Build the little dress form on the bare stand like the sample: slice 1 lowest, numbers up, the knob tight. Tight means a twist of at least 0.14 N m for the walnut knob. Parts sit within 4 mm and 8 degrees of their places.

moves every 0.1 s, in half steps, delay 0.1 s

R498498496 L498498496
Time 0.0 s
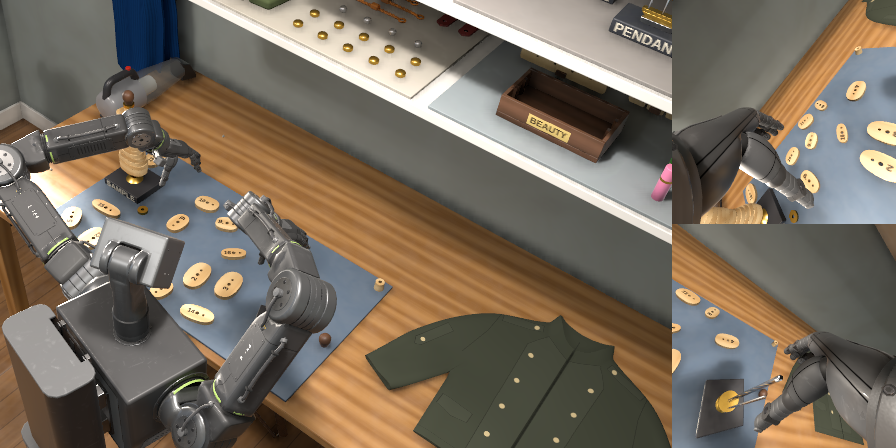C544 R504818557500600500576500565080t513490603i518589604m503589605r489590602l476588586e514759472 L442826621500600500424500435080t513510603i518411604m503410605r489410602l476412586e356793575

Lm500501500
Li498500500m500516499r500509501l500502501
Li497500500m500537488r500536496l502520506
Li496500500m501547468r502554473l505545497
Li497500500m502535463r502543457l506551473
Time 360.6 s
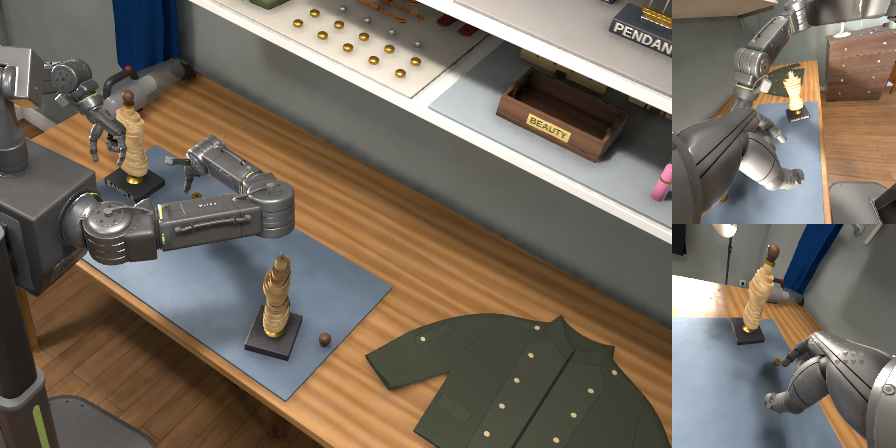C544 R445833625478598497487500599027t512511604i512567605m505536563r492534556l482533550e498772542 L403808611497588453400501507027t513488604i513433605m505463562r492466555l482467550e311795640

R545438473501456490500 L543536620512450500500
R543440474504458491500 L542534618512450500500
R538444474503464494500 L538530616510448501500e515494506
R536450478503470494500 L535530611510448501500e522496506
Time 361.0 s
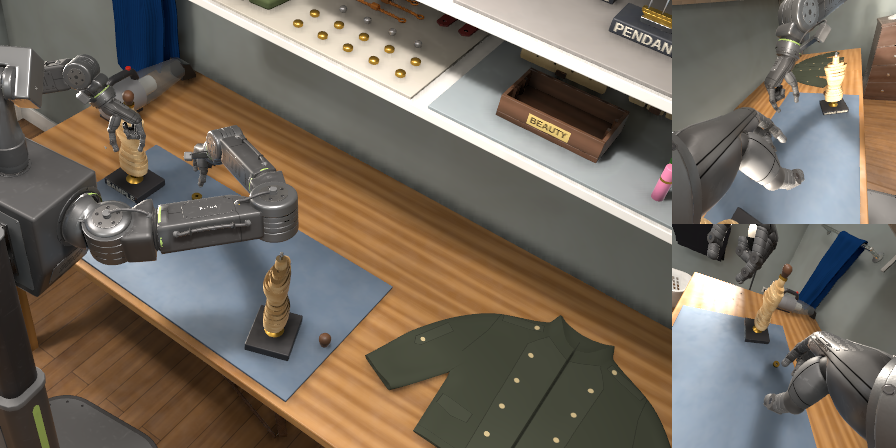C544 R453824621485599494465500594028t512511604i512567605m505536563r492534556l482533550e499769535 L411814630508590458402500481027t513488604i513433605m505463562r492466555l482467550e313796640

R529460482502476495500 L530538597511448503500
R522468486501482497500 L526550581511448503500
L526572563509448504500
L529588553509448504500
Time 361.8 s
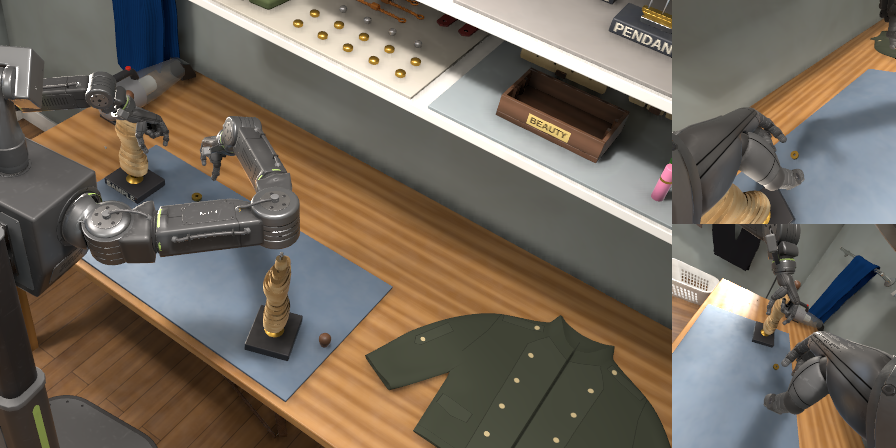C544 R459816618488599493450500587028t512511604i512567605m505536563r492534556l482533550e500768531 L422834655522594474425499434027t513488604i513433605m505463562r492466555l482467550e320802640

L540620544507448505500
L540624544506450506500e578556476
L541624546506452506500e583552473
L540620544506456506500
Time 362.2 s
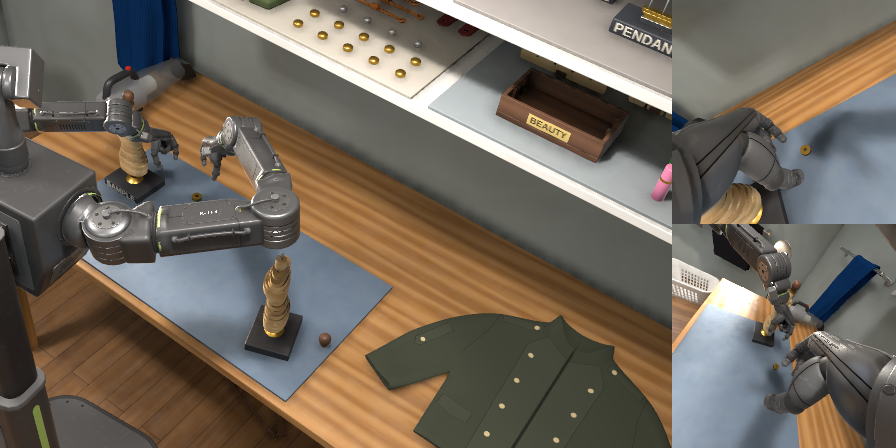C544 R459816618488599493450500587028t512511604i512567605m505536563r492534556l482533550e500768531 L428853662525595483445499416027t513488604i513433605m505463562r492466555l482467550e329811637

L535608540506462506500
L528592535505470504500
L519572526504480503500
L511552519
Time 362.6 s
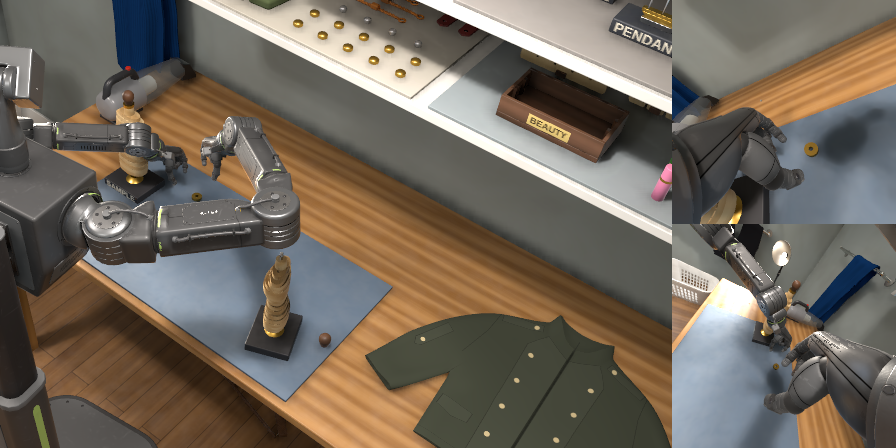C544 R459816618488599493450500587028t512511604i512567605m505536563r492534556l482533550e500768531 L434870669524596489464499407027t513488604i513433605m505463562r492466555l482467550e341817632

L504532511
hold
hold
hold
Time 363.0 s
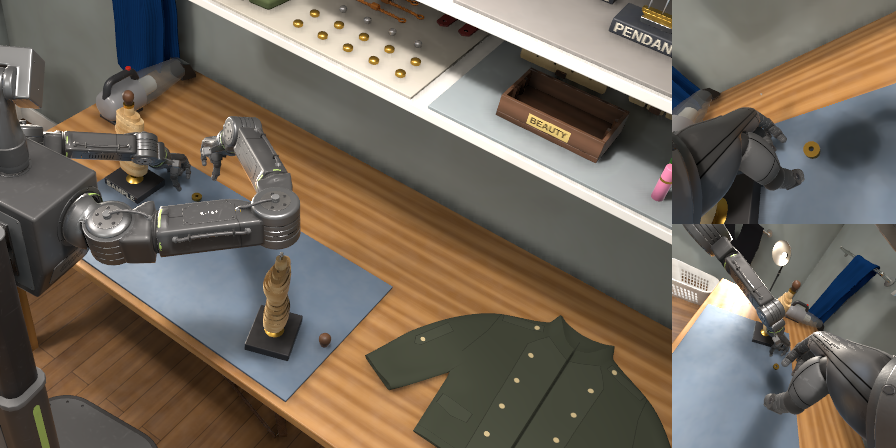C544 R459816618488599493450500587028t512511604i512567605m505536563r492534556l482533550e500768531 L435877672524597491468499405027t513488604i513433605m505463562r492466555l482467550e346819630

hold
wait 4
R496498500 L500498500
hold
hold
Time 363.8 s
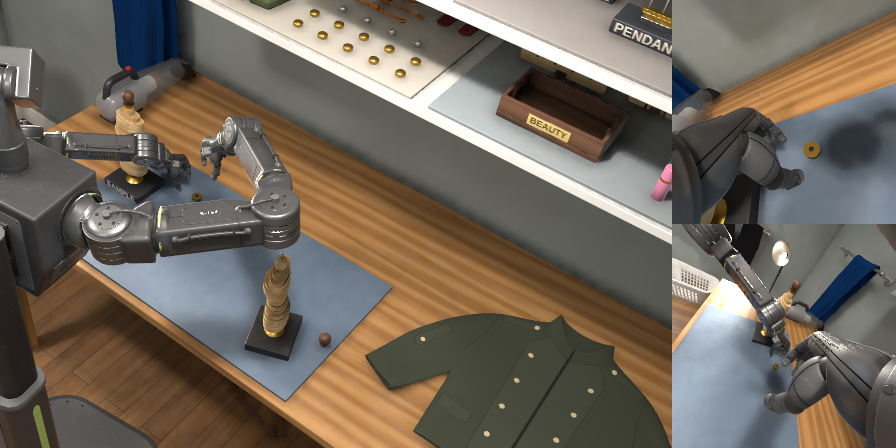C544 R459816618488599493450500587028t512511604i512567605m505536563r492534556l482533550e500768531 L436877672524597492469500405027t513488604i513433605m505463562r492466555l482467550e346820629

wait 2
L504502500
L513510502
L525522504502500499500
L537534505
